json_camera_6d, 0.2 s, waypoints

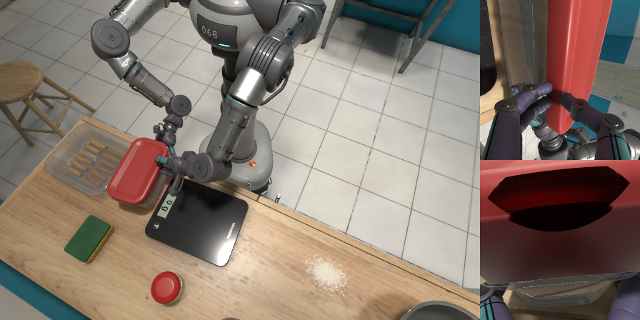R -228 12 705, -31 94 -14, -95 -29 15, 70, tips 0 -40 96, 8 41 97, -8 40 97. L -192 15 629, -79 0 61, -52 -54 -67, 6, tips 0 6 92, 8 -12 97, -8 -12 97. Camera 657, 0 -45 -89
{"right": {"position": [-0.228, 0.012, 0.705], "rotation": [-0.095, -0.180, -0.979, -0.945, -0.292, 0.146], "gripper": 0.070, "thumb": [0.000, -0.040, 0.096], "index": [0.008, 0.041, 0.097], "middle": [-0.008, 0.040, 0.097]}, "left": {"position": [-0.192, 0.015, 0.629], "rotation": [-0.331, 0.843, -0.425, -0.518, -0.538, -0.665], "gripper": 0.006, "thumb": [0.000, 0.006, 0.092], "index": [0.008, -0.012, 0.097], "middle": [-0.008, -0.012, 0.097]}}

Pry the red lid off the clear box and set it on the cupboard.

{"right": {"position": [-0.227, 0.012, 0.705], "rotation": [-0.104, -0.182, -0.978, -0.944, -0.291, 0.154], "gripper": 0.055, "thumb": [0.000, 0.005, 0.085], "index": [0.008, 0.000, 0.090], "middle": [-0.008, -0.002, 0.089]}, "left": {"position": [-0.192, 0.014, 0.624], "rotation": [-0.330, 0.843, -0.424, -0.516, -0.538, -0.666], "gripper": 0.000, "thumb": [0.000, -0.020, 0.069], "index": [0.008, 0.017, 0.077], "middle": [-0.008, 0.018, 0.076]}}
